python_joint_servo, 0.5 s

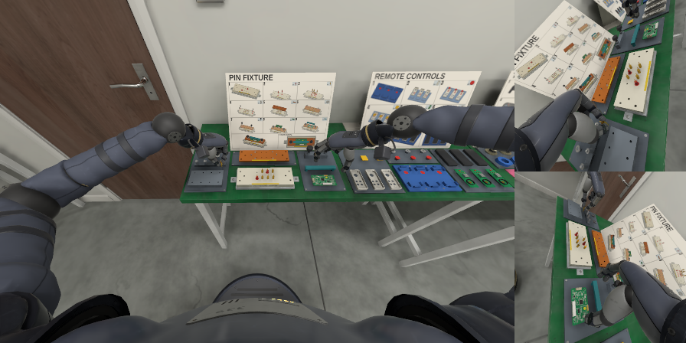R joints -53 120 37 110 119 -31 -28, 498 -242 916, 0 0 -100, 56 83 0, 74, tips 15 2 125, 23 91 125, 7 91 125, -10 40 66, -22 39 59. L joints 61 48 -64 110 65 -64 14, 528 129 889, 0 0 -100, -72 70 0, 0, tips 15 -36 124, 16 -54 126, 7 -45 62, -10 -42 56, -22 -42 51. Torso joints 643. Base. Head 0 52. Camera 125 0 1347, 62 0 -79, 0 -100 0
right.servo_j([-0.932, 2.095, 0.650, 1.927, 2.073, -0.543, -0.497])
right.gripper.move(0.074)
right.move_thumb(0.015, 0.002, 0.125)
right.move_index(0.023, 0.091, 0.125)
right.move_middle(0.007, 0.091, 0.125)
right.move_ring(-0.010, 0.040, 0.066)
right.move_little(-0.022, 0.039, 0.059)
left.servo_j([1.069, 0.838, -1.121, 1.925, 1.142, -1.111, 0.238])
left.gripper.move(0.000)
left.move_thumb(0.015, -0.036, 0.124)
left.move_index(0.016, -0.054, 0.126)
left.move_middle(0.007, -0.045, 0.062)
left.move_ring(-0.010, -0.042, 0.056)
left.move_little(-0.022, -0.042, 0.051)
torso.move(0.643)
base.move(0.000, 0.000, 0.000)
head.move(0.000, 0.908)

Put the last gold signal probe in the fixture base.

right.servo_j([-0.931, 2.095, 0.651, 1.927, 2.073, -0.543, -0.496])
right.move_thumb(0.015, 0.002, 0.124)
right.move_little(-0.021, 0.039, 0.059)
left.servo_j([1.106, 0.540, -1.182, 1.854, 0.955, -1.210, 0.443])
left.move_thumb(0.017, -0.046, 0.122)
left.move_index(0.018, -0.044, 0.122)
left.move_ring(-0.010, -0.042, 0.057)
left.move_little(-0.021, -0.041, 0.052)
head.move(-0.002, 0.908)
